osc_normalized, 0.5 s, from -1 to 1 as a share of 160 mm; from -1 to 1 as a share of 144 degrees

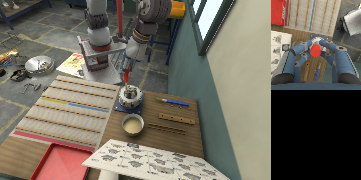R 844 -17 257, -12 -29 -95, -92 40 -1, 18, tips 18 -17 147, 18 17 147, -18 17 147, -18 -17 147. Camera 1223 -175 626, -56 31 -77, 43 90 5

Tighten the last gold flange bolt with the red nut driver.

[-0.004, -0.002, 0.003, 0.000, 0.001, 0.001, 0.87, -0.003, 0.034, -0.004, 0.000, -0.033, -0.001, 0.000, -0.033, -0.001, 0.000, 0.033, -0.001]
